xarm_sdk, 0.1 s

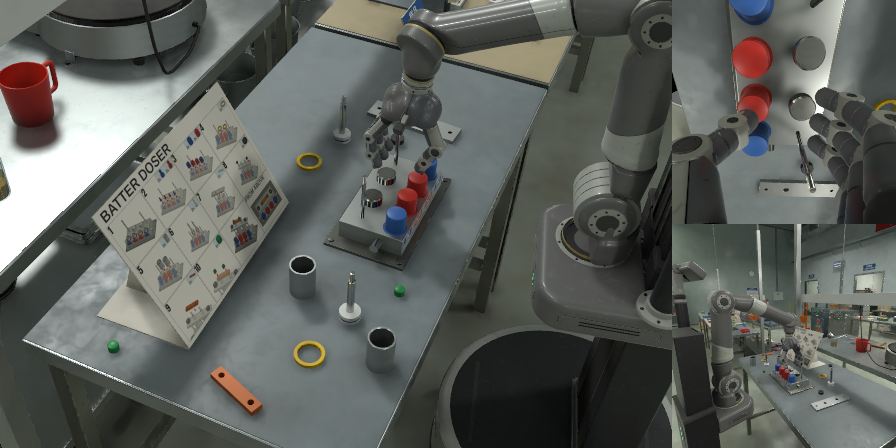R 458 -54 949, 7 -1 -100, 98 -21 7, 56, tips 0 -41 177, 30 41 179, 0 39 179, -30 41 179. Base. Camera 352 1274 2017, 13 -71 -69, -98 -20 3
arm.set_servo_cartesian([458.4, -54.1, 948.5, 176.1, -0.3, 77.8])
arm.set_gripper_position(314)
arm.move_thumb(0.0, -40.5, 177.2)
arm.move_index(30.3, 41.1, 179.2)
arm.move_middle(0.0, 39.1, 179.3)
arm.move_ring(-30.3, 40.7, 179.2)
base.move(0.0, 0.0, 0.0)

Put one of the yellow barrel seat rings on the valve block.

arm.set_servo_cartesian([458.4, -54.1, 948.2, 176.1, -0.3, 77.8])
arm.set_gripper_position(760)
arm.move_thumb(0.0, -88.5, 177.2)
arm.move_index(30.3, 111.1, 168.2)
arm.move_middle(0.0, 86.1, 179.3)
arm.move_ring(-30.3, 115.7, 164.2)
